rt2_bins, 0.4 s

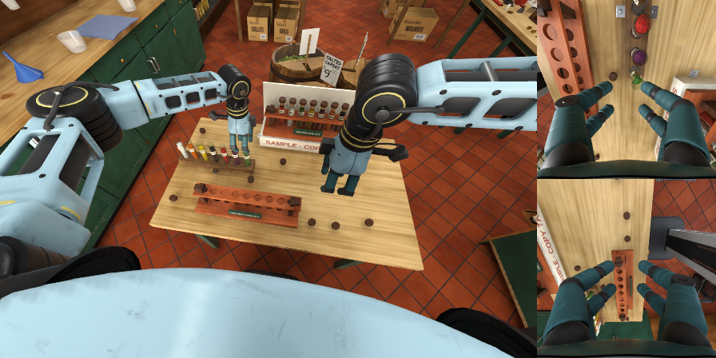R 359 -100 312, 0 0 -100, -100 2 0, 30, tips 19 -23 131, 19 23 131, -19 23 131, -19 -23 131. L 538 164 180, -1 0 -100, 100 1 -1, 36, tips 19 26 131, 19 -26 131, -19 -26 131, -19 26 131. Base. Head 9 59. Camera 121 11 685, 50 8 -86, 16 -99 0

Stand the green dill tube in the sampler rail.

0 128 128 128 128 128 128 187 128 128 128 128 128 128 128 128 128 128 128 128 135 122 116 128 128 128 174 128 128 128 128 128 128 128 128 128 128 128 128 128 128 128 128 128
